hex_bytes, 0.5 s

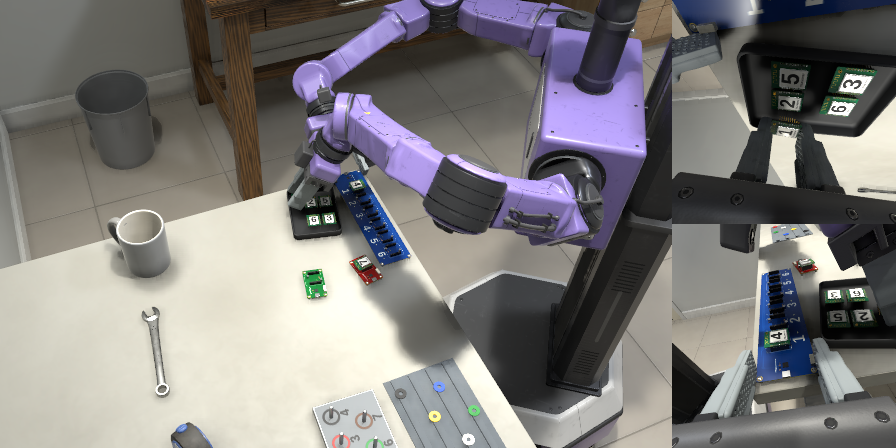R 37 1015 1053, 34 40 -85, -93 0 -37, 59. L -58 998 970, -47 88 -4, 6 -1 -100, 27. Camera 1033, 1 74 67, 100 -1 0

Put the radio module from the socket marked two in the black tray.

8008008008008008007A983A80085F7D47F3781FFF
